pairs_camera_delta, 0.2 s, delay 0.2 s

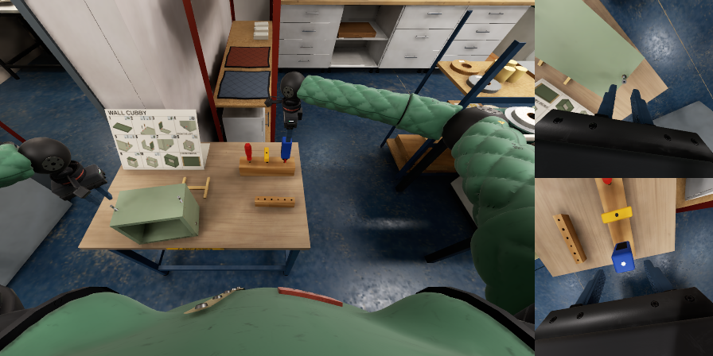R 86 -190 861, -1 58 82, 0 -82 58, 68. L -535 66 665, -1 58 82, -83 45 -33, 26. Base. Head 0 54. Camera 858, 0 -58 -82

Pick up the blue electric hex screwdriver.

R: position x=+0 y=+9 z=+12 rotation rx=+0.1 ry=+0.1 rz=+0.1 | base forward=+0 left=+0 turn_left=+0.0
